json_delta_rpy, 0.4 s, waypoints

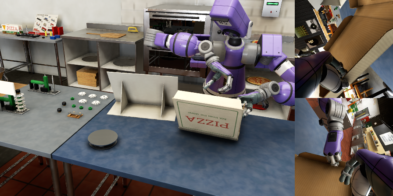R 464 -78 1115, 50 -11 -86, 29 96 5, 47, tips -18 -21 111, 20 41 116, 5 43 114, -11 42 111. L 511 19 1036, 94 -17 -31, 18 98 1, 0, tips 14 -41 124, 24 -53 125, 6 -52 125, -10 -43 56. Base. Camera 1591 -199 1570, -90 -17 -41, -20 98 1

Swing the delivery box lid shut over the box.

{"right": {"position": {"x": -2.9, "y": 0.8, "z": -0.1}, "rotation": {"roll": 0.1, "pitch": -0.2, "yaw": 0.8}, "thumb": {"thumb_x": -0.5, "thumb_y": -1.0, "thumb_z": -1.3}, "index": {"index_x": 0.7, "index_y": 0.0, "index_z": 0.4}, "middle": {"middle_x": 0.3, "middle_y": -0.1, "middle_z": -0.1}, "ring": {"ring_x": 0.0, "ring_y": -0.1, "ring_z": -0.1}}, "left": {"position": {"x": -2.6, "y": 0.7, "z": 3.0}, "rotation": {"roll": -0.4, "pitch": -0.9, "yaw": 0.1}, "thumb": {"thumb_x": 1.9, "thumb_y": -30.0, "thumb_z": -15.9}, "index": {"index_x": -2.6, "index_y": 9.9, "index_z": -4.5}, "middle": {"middle_x": -0.8, "middle_y": 17.5, "middle_z": -10.4}, "ring": {"ring_x": 0.0, "ring_y": -0.1, "ring_z": 0.0}}}
